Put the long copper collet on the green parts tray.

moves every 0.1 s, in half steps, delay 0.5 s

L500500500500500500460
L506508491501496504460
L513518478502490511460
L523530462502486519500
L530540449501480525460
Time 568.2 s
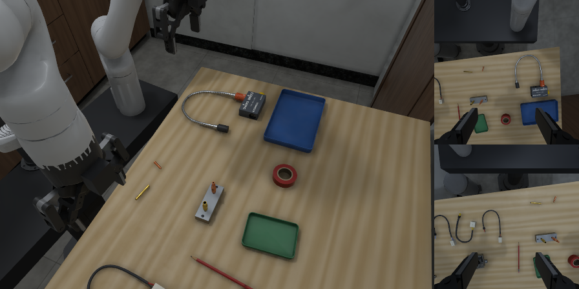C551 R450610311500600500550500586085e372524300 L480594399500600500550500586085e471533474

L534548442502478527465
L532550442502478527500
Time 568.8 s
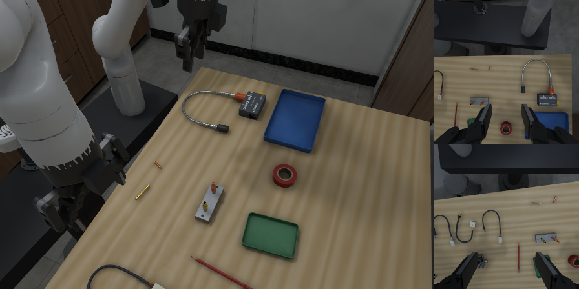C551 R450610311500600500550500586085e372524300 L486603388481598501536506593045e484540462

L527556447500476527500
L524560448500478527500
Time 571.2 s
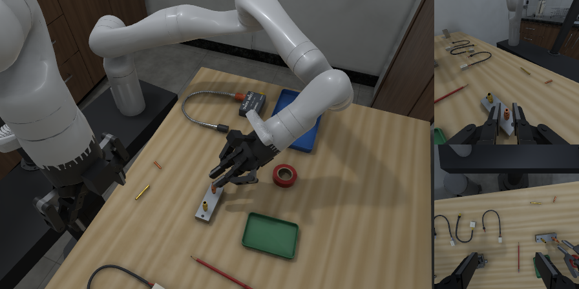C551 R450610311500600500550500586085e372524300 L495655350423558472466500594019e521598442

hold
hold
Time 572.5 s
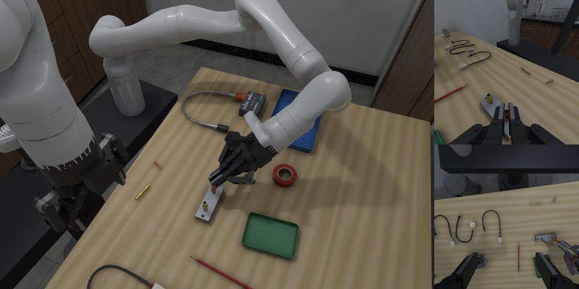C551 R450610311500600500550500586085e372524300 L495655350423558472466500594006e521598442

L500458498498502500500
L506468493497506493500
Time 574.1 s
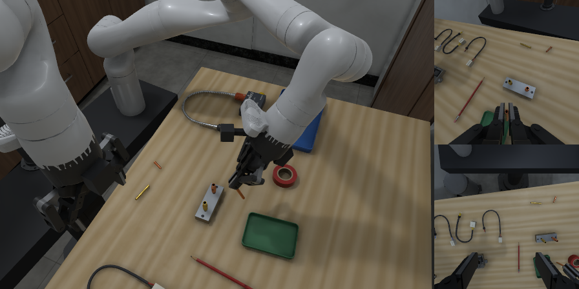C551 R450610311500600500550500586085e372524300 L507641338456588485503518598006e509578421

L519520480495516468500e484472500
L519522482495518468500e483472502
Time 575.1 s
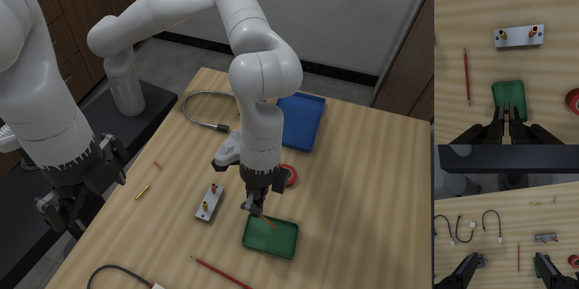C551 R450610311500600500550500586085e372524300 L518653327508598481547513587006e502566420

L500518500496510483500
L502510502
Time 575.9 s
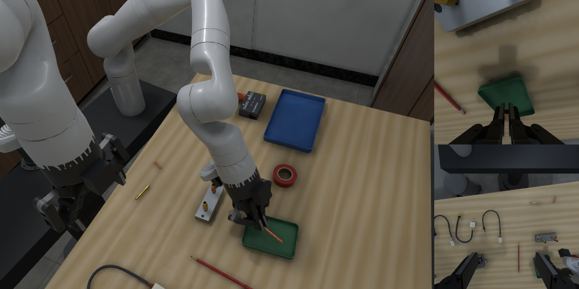C551 R450610311500600500550500586085e372524300 L520662326533590471565500576006e498560421

L502528500e500506490
L500528500e500506490
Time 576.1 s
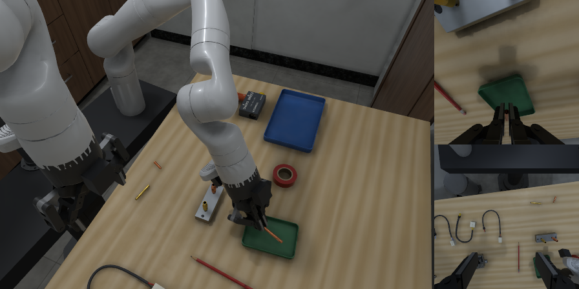C551 R450610311500600500550500586085e372524300 L519663325533590471565500576006e498560421

L500514500
L500508502
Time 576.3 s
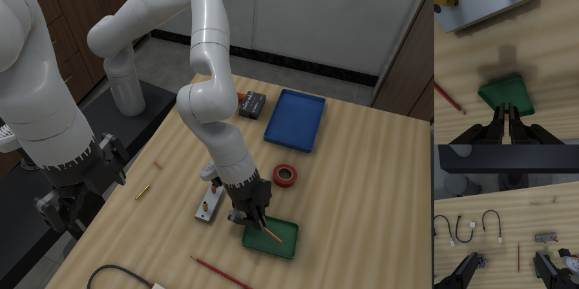C551 R450610311500600500550500586085e372524300 L519663326533590471565500576006e498560421

hold
hold
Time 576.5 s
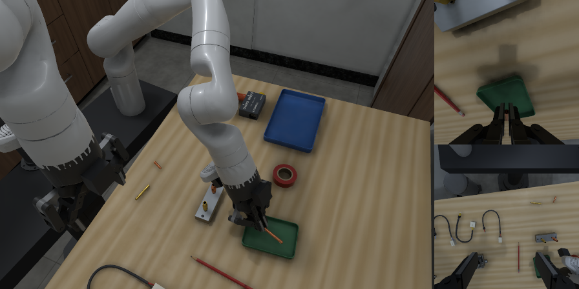C551 R450610311500600500550500586085e372524300 L520666326533590472565500576006e499561420

L500500500500498500516
hold
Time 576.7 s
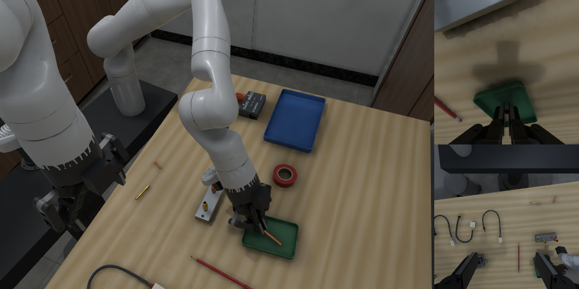C551 R450610311500600500550500586085e372524300 L520667325534590471565500576006e499562419

hold
hold
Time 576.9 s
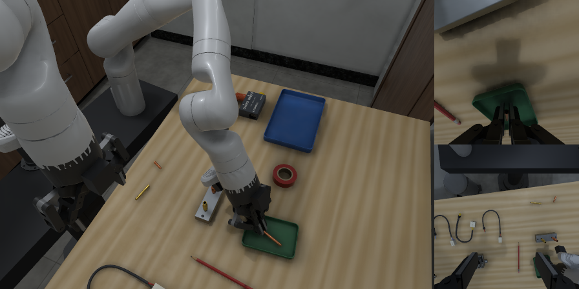C551 R450610311500600500550500586085e372524300 L520668326533590471565500576006e499562419

hold
hold
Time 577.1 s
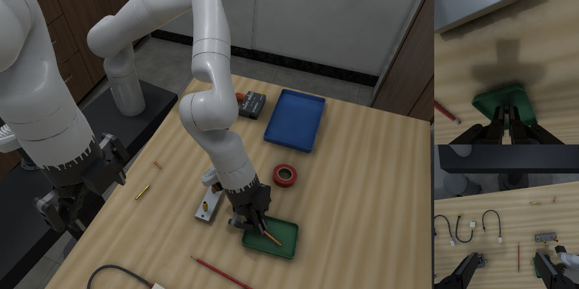C551 R450610311500600500550500586085e372524300 L520668326534590471564500577006e499562419

L500498500
L500488500
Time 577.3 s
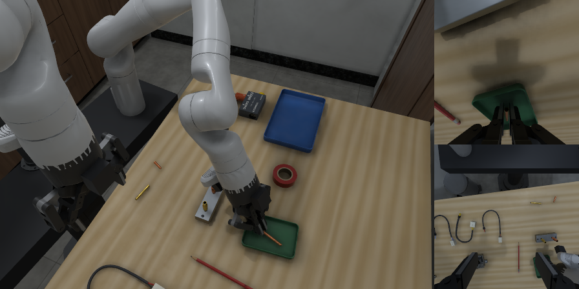C551 R450610311500600500550500586085e372524300 L520668326534590472564500577019e499562419

L500474500
L498452502
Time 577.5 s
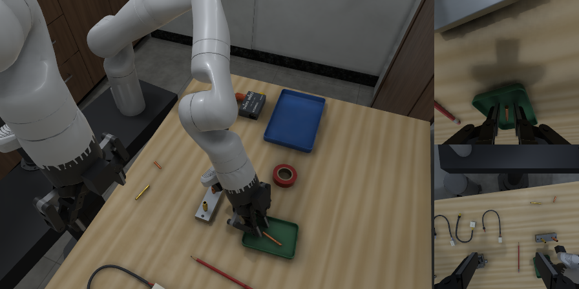C551 R450610311500600500550500586085e372524300 L520668326534590472564500577022e499562419

L493436505
L492418508
L490414510e474462525
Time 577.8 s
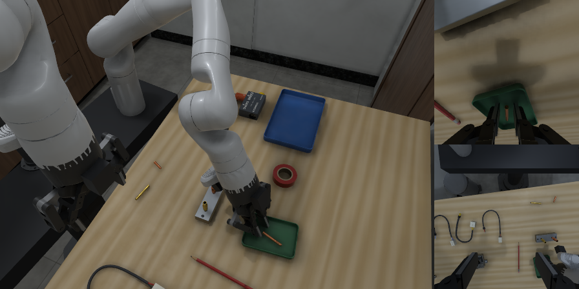C551 R450610311500600500550500586085e372524300 L520667326534590472564500577022e499562419

L490422506e475466519
L493444505e483478512
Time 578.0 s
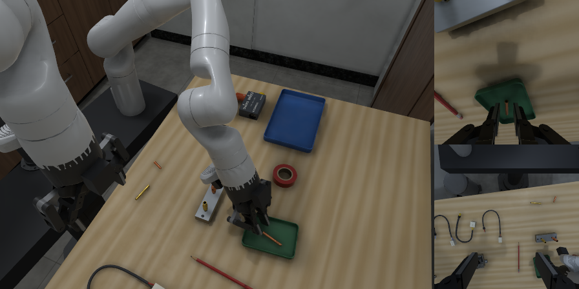C551 R450610311500600500550500586085e372524300 L519662326534590471564500577022e498560421

L499472504
hold
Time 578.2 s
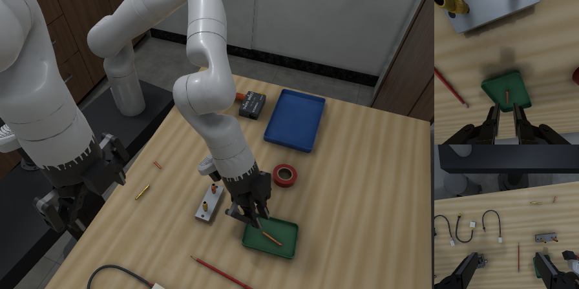C551 R450610311500600500550500586085e372524300 L518653327534590471564500577022e495556424

hold
hold
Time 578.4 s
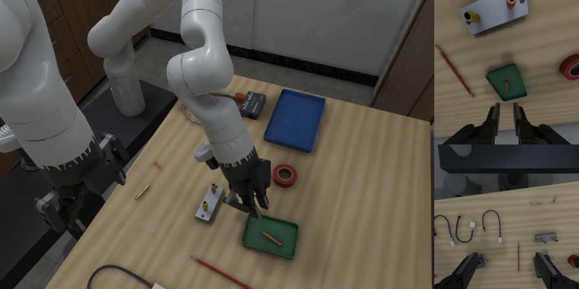C551 R450610311500600500550500586085e372524300 L517646327534590471564500577022e494553426

hold
hold
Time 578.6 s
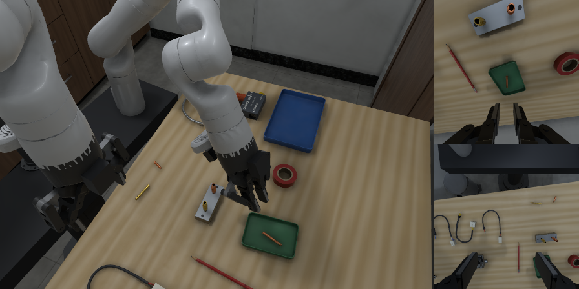C551 R450610311500600500550500586085e372524300 L517640328534590471564500577022e491550427

hold
hold
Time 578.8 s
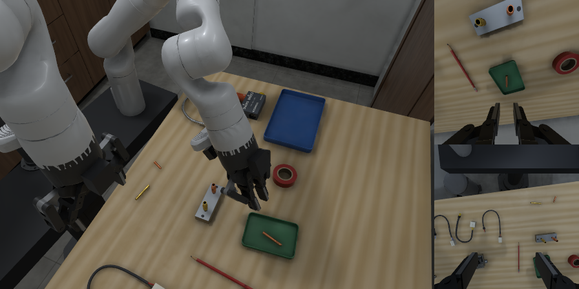C551 R450610311500600500550500586085e372524300 L517640328534590472564500577022e491550427

hold
hold
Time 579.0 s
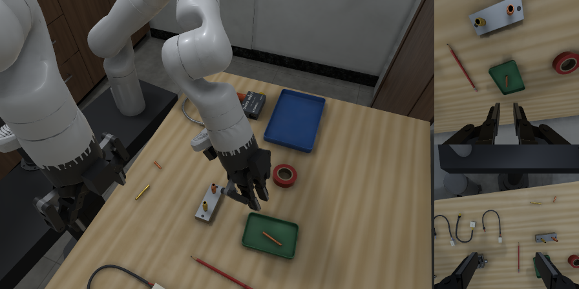C551 R450610311500600500550500586085e372524300 L517640328534590472564500577022e491550427

hold
hold
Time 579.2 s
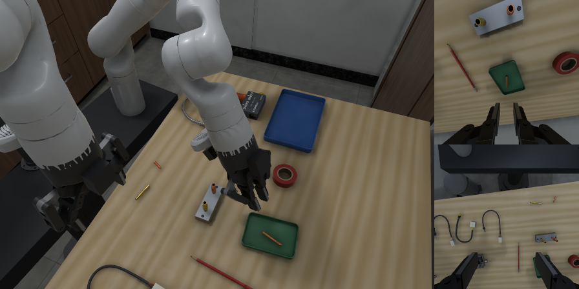C551 R450610311500600500550500586085e372524300 L517640328534590472564500577022e491550427

hold
hold
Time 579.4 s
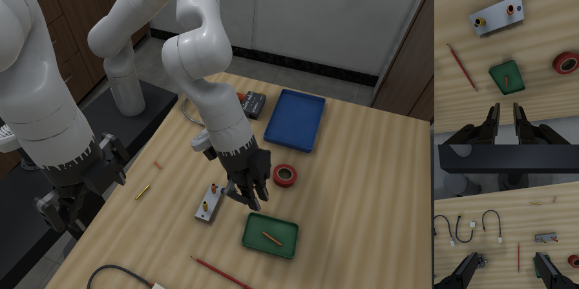C551 R450610311500600500550500586085e372524300 L517640328534590472564500577022e491550427

hold
hold
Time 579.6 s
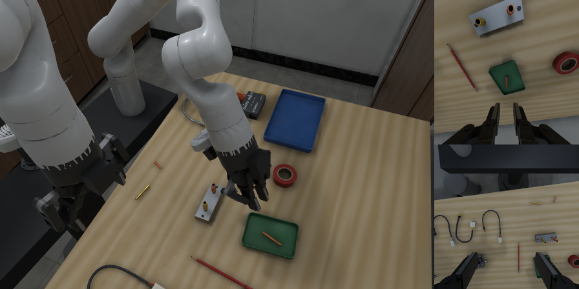C551 R450610311500600500550500586085e372524300 L517640328534590472564500577022e491550427

done
